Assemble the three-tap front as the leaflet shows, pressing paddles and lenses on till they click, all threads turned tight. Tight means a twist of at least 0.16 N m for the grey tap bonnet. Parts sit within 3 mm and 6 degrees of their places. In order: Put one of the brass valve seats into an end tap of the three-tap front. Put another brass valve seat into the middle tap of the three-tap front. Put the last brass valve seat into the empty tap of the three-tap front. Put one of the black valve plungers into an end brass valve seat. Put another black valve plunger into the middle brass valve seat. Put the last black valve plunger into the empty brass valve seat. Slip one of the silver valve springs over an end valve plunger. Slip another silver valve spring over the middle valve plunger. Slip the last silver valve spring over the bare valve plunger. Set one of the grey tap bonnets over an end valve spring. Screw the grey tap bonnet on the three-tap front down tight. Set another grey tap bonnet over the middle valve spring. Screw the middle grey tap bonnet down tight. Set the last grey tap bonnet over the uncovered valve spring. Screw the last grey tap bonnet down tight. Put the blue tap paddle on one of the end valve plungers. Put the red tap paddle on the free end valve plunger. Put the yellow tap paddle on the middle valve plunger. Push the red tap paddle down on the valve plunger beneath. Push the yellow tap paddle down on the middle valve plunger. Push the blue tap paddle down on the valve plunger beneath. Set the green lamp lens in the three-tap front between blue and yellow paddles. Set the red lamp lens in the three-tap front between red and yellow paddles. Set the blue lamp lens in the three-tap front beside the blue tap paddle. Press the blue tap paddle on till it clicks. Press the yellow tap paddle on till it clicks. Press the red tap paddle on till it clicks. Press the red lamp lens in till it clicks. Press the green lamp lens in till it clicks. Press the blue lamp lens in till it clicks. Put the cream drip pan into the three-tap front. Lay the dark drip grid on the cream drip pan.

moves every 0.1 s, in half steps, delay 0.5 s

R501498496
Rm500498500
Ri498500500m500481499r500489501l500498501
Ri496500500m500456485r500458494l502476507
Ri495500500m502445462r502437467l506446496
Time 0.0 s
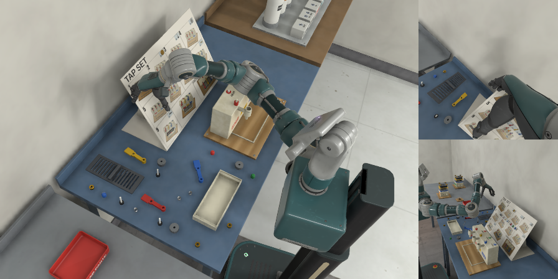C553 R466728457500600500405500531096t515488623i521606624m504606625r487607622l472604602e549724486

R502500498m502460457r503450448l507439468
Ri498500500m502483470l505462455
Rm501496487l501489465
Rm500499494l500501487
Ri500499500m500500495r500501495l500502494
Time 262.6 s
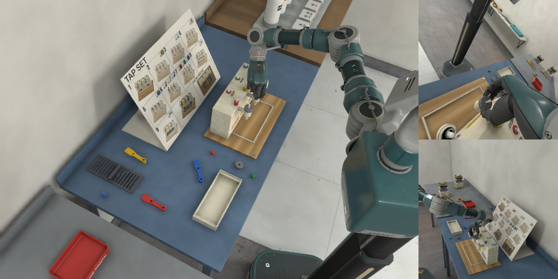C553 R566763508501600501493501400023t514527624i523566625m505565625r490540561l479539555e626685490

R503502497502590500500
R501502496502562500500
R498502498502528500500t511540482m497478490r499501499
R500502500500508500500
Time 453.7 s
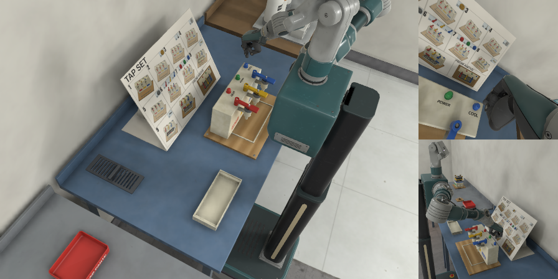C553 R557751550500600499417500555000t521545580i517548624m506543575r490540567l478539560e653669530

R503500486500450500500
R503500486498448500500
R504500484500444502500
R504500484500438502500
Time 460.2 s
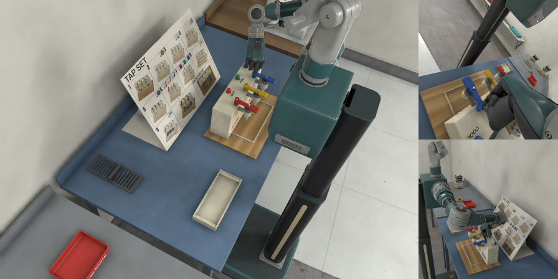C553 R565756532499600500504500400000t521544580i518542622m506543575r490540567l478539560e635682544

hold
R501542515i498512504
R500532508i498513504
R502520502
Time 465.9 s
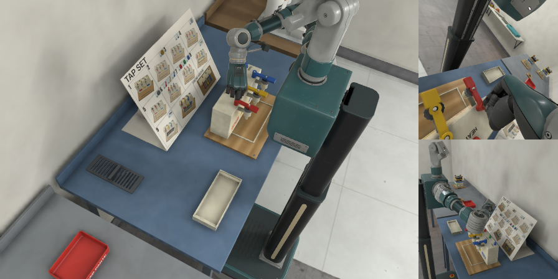C553 R545755493500600500504500400000t521544580i517548625m506543575r490540567l478539560e611695551

R499540512
R501544515
R500546516
hold
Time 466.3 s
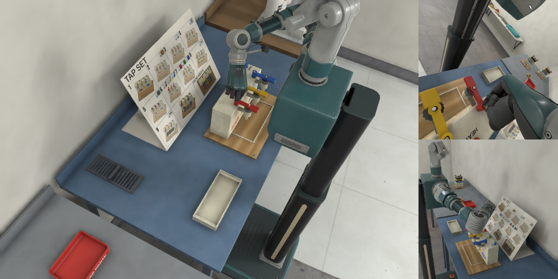C553 R545756493499600499504499400000t521544580i518546624m506543575r490540567l478539560e611695551

hold
R499532512i499505502
R500520510
R499508504i499506502
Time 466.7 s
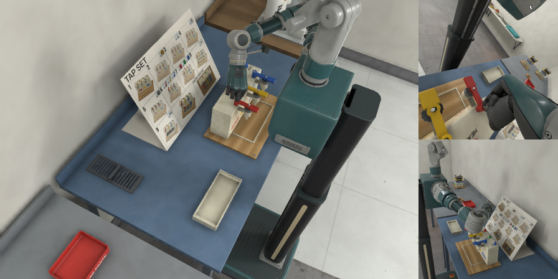C553 R545756492499600499504499400000t521544580i518545623m506543575r490540567l478539560e612695551

R500496500
R501490496
R499484496i500501500
R494484507i500498499
R489488522i500497499
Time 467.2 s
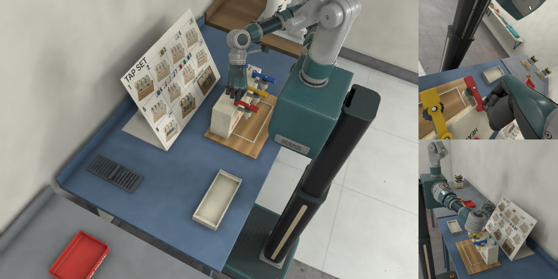C553 R545756493499600499504499400000t521544580i517548625m506543575r490540567l478539560e612696551

R481496541i501497499
R475502554i500498500
R472508559
R474512553
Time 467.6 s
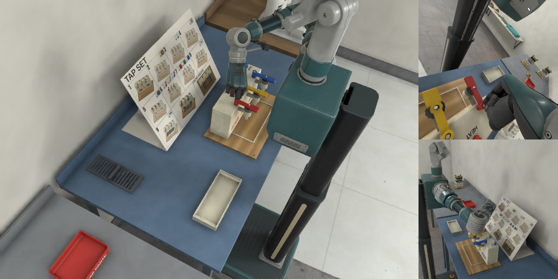C553 R544754494500600500504500400000t521544580i517551626m506543575r490540567l478539560e612695551

R484516535
R493518515
R500512502
hold
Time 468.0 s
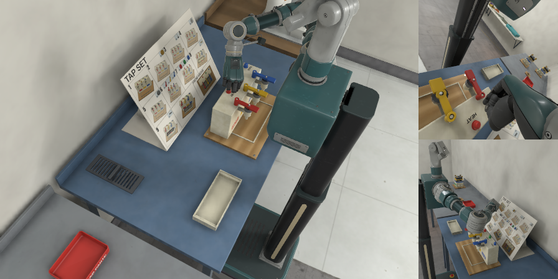C553 R541753502500600500504500400000t521544580i517548624m506543575r490540567l478539560e611695552

hold
R500506498
R500512498502500500500
R500512498
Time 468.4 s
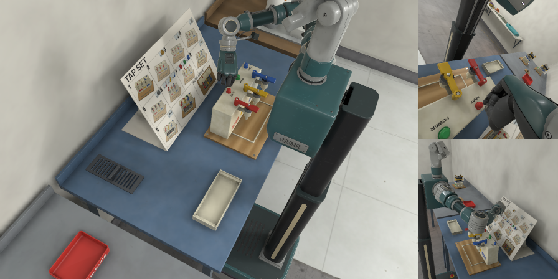C553 R537756511500600500504500400000t521544580i517548624m506543575r490540567l478539560e609696552

R501508496
R500512498
R500518500i500499500
R501524504
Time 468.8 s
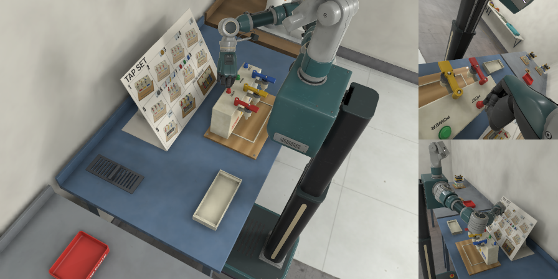C553 R537757511500600500504500400000t521544580i517548624m506543575r490540567l478539560e609696552

R500532508i500503501
R500536510
R500540510i499503501
R500542510
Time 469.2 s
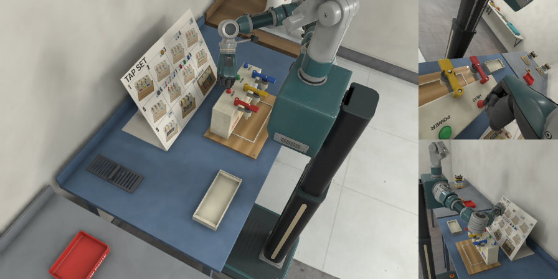C553 R537759511500600500504501400000t521544580i518545624m506543575r490540567l478539560e609697552

R499542512i499504502
Ri499505502
Ri499506502
R499544514i498509503
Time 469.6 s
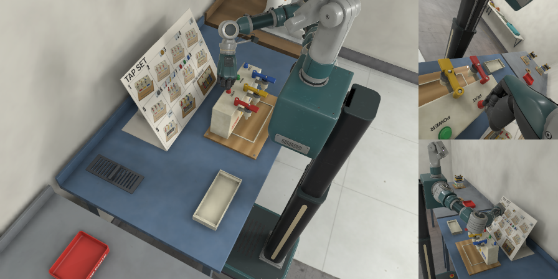C553 R537759510499600500504500400000t521544580i518544623m506543575r490540567l478539560e609697551

Ri498508503
R499542512i498510503
R498534508
R499524506i498511503
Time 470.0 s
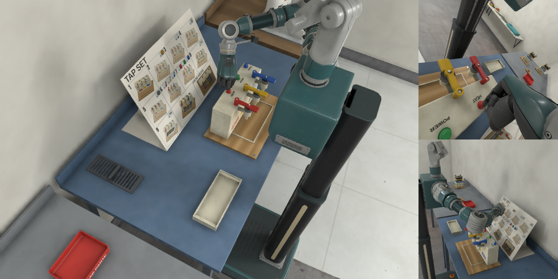C553 R537759510500600500504500400000t521544580i518543623m506543575r490540567l478539560e608697551

R499510504
R500500500i498511503e504490501
R499492496i499507502
R501488494i499505502
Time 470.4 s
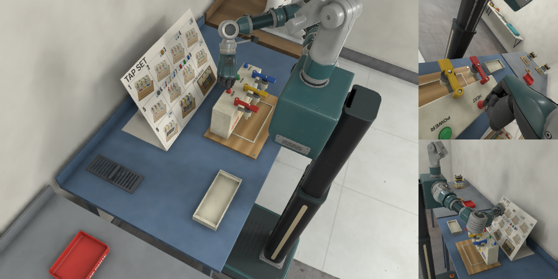C553 R537759510500600500504500400000t521544580i518545623m506543575r490540567l478539560e608697551

R512484511i500498500
R523486534i501494499
R535492563i501493498
R543498580
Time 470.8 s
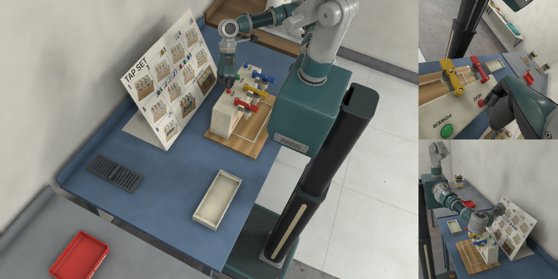C553 R536758512500600501504501400000t521544580i516554626m506543575r490540567l478539560e609696552

R539504572
R529510552
R515510526
R505510505
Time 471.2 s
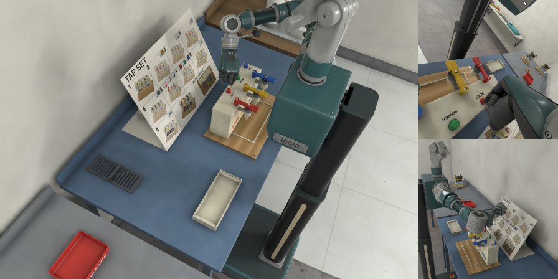C553 R539756516500600501504501400000t521544580i517551626m506543575r490540567l478539560e612694551

R501508496
R501508496
R500512498
R500518502i500499500
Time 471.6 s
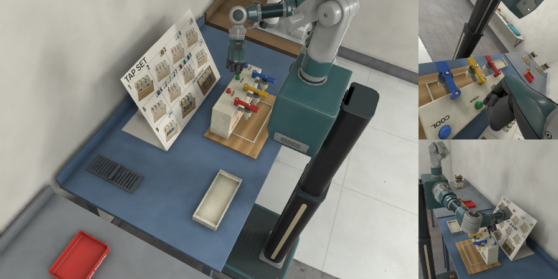C553 R547757531500600501504501400000t521544580i517548625m506543575r490540566l478539560e620691550

R501524504
R500532508
R500536508i500502501
R500540510
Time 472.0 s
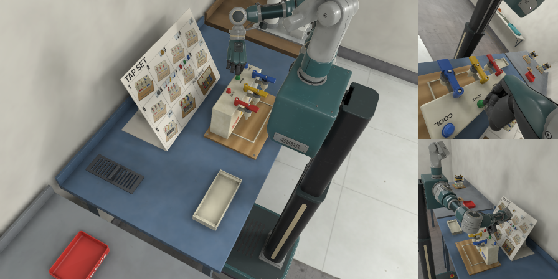C553 R547758531500600501504501400000t521544580i517548624m506543575r490540566l478539560e620691550

R499542512
R499544514i499505502
hold
R497504505500500500500i499506502
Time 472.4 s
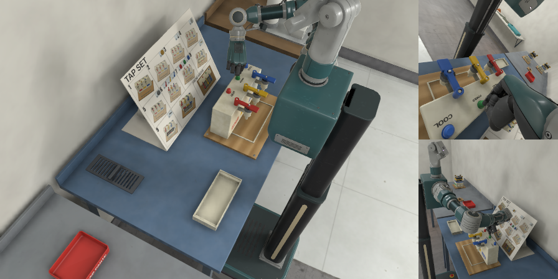C553 R547759530499600500504500400000t521544580i518545624m506543575r490540566l478539560e619692550

Ri499505502
Ri499504501
R499506496i499502501
hold
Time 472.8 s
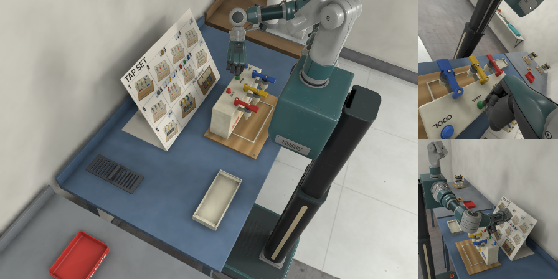C553 R547759530500600500504500400000t521544580i518544623m506543575r490540567l478539560e619692550

R497504497i500501500
R498494498502500500500
R502484502i499503501
R513480517i499503501
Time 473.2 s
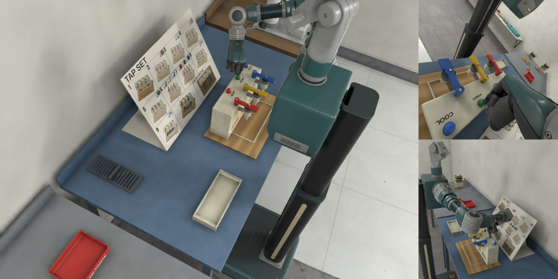C553 R547759531500600499504499400000t521544580i517549625m506543575r490540566l478539560e619692550

R525486536i500501500
R537494562
R543500573
R537504564
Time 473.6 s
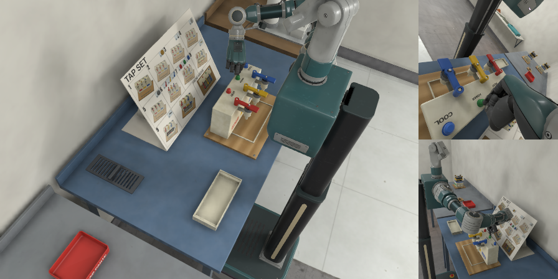C553 R547758531500600500504500400000t521544580i517547624m506543575r490540567l478539560e619692550

R525508543
R513510517
R504510501
R500508498
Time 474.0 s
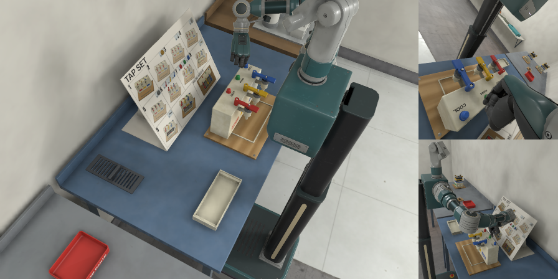C553 R553756544500600500504500400000t521544580i517548624m506543575r490540566l478539560e624689549

R500508498
R500512500
R500518500i499504501
R501524504i499504502
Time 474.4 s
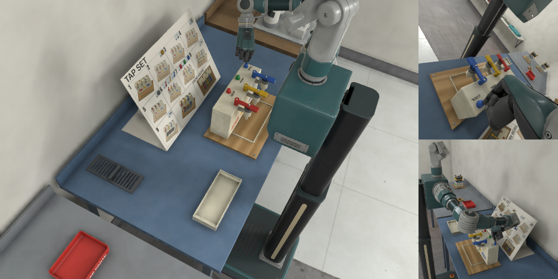C553 R557758550500600500504500400000t521544580i517548624m506543575r490540566l478539560e625689548

R501530506
R501536506
R500540508i499503501
R500542510
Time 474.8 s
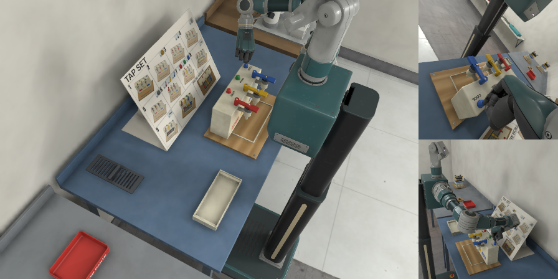C553 R557759550500600500504500400000t521544580i518546623m506543575r490540566l478539560e624689549

Ri499505502
Ri499506502
hold
hold
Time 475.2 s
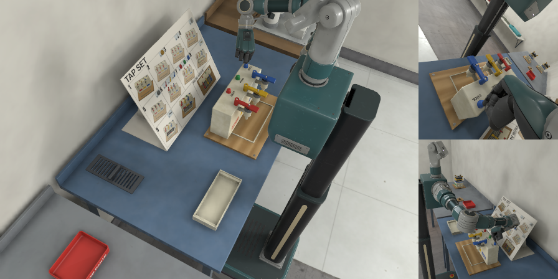C553 R557759549499600500504500400000t521544580i518544623m506543575r490540567l478539560e624690549

Ri499507502
R500542508
R500544508i499508502
R500546508
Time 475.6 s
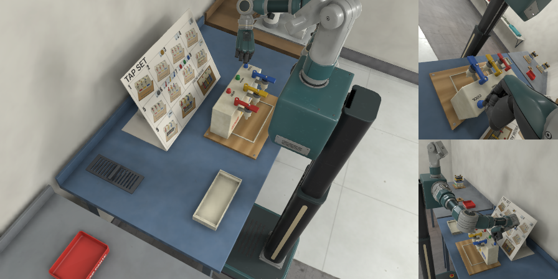C553 R557759549500600500504500400000t521544580i518544623m506543575r490540566l478539560e623690549

Ri498509503
hold
Ri498510503
R500548510i498509503
R500544508
R501534506
R501522504i498511503
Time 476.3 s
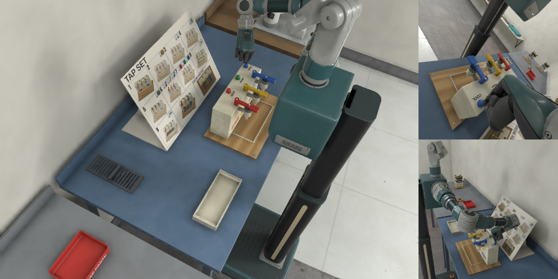C553 R557759550500600500504500400000t521544580i518545623m506543575r490540566l478539560e623690549

R500510500i498511503
R501498494
R500492492i498511503
R501484488i498511502
R504474480i500499500
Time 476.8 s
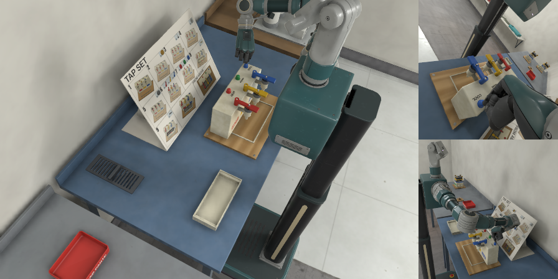C553 R557759550500600500504500400000t521544580i517546624m506543575r490540566l478539560e623690549

R512472474i501492498
R519482463i501491498
R520492455
R523496452
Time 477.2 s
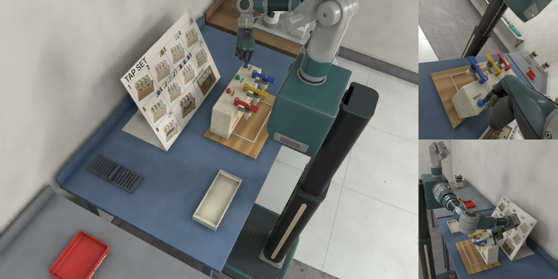C553 R557757550500600500504500400000t521544580i515559627m506543575r490540566l478539560e625689548

R521498453i500499500
R519500459
R515500469
R508500481
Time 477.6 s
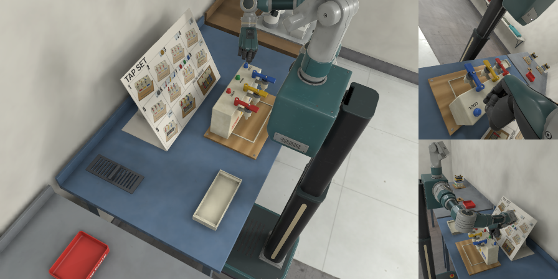C553 R559753544500600501504501400000t521544580i517550625m506543575r490540566l478539560e628687547

hold
hold
R490498479
R483496459
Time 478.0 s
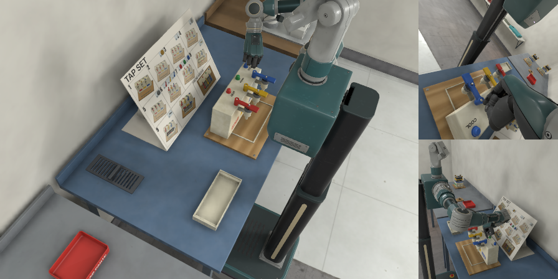C553 R564753535500600501504501400000t521544580i517548624m506543575r490540566l478539560e634683544

R477496448
R477496446
R477496446
R479496448
